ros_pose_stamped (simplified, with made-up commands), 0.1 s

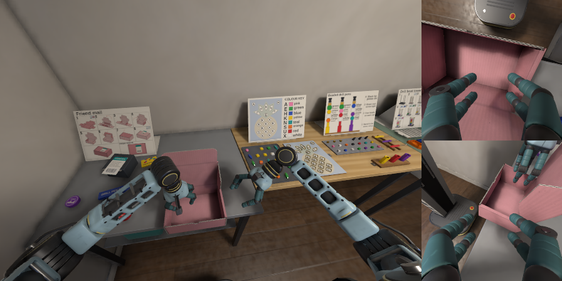R 392 -170 926, -15 69 -71, 91 38 18, 58, tips 19 -37 132, 19 37 131, -19 37 131, -19 -37 131. L 419 60 892, 8 -9 -99, -18 98 -10, 51, tips 19 34 131, 19 -33 131, -19 -34 131, -19 34 131. Base. Camera 136 -15 1444, 75 -11 -65, -15 -99 0
right_pose: {position: {x: 0.3920, y: -0.1700, z: 0.9265}, orientation: {x: -0.481, y: -0.789, z: -0.277, w: 0.263}}
right_gripper: {position: 0.0580}
right_thumb: {thumb_x: 0.0186, thumb_y: -0.0371, thumb_z: 0.1316}
right_index: {index_x: 0.0186, index_y: 0.0371, index_z: 0.1309}
right_middle: {middle_x: -0.0186, middle_y: 0.0366, middle_z: 0.1312}
right_ring: {ring_x: -0.0186, ring_y: -0.0370, ring_z: 0.1310}
left_pose: {position: {x: 0.4188, y: 0.0599, z: 0.8917}, orientation: {x: -0.091, y: 0.994, z: -0.046, w: 0.034}}
left_gripper: {position: 0.0505}
left_thumb: {thumb_x: 0.0191, thumb_y: 0.0341, thumb_z: 0.1314}
left_index: {index_x: 0.0186, index_y: -0.0327, index_z: 0.1310}
left_middle: {middle_x: -0.0186, middle_y: -0.0336, middle_z: 0.1308}
left_ring: {ring_x: -0.0186, ring_y: 0.0338, ring_z: 0.1311}
base: {forward: 0.0000, left: 0.0000, turn_left: 0.000}

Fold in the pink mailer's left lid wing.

right_pose: {position: {x: 0.3599, y: -0.1461, z: 0.9232}, orientation: {x: -0.354, y: -0.892, z: -0.203, w: 0.197}}
right_gripper: {position: 0.0581}
right_thumb: {thumb_x: 0.0186, thumb_y: -0.0368, thumb_z: 0.1316}
right_index: {index_x: 0.0186, index_y: 0.0374, index_z: 0.1306}
right_middle: {middle_x: -0.0186, middle_y: 0.0374, middle_z: 0.1305}
right_ring: {ring_x: -0.0186, ring_y: -0.0366, ring_z: 0.1310}
left_pose: {position: {x: 0.4175, y: 0.1264, z: 0.9058}, orientation: {x: -0.236, y: 0.965, z: -0.111, w: -0.036}}
left_gripper: {position: 0.0510}
left_thumb: {thumb_x: 0.0190, thumb_y: 0.0342, thumb_z: 0.1313}
left_index: {index_x: 0.0186, index_y: -0.0328, index_z: 0.1309}
left_middle: {middle_x: -0.0186, middle_y: -0.0335, middle_z: 0.1307}
left_ring: {ring_x: -0.0186, ring_y: 0.0335, ring_z: 0.1311}
base: {forward: 0.0001, left: 0.0000, turn_left: 0.000}
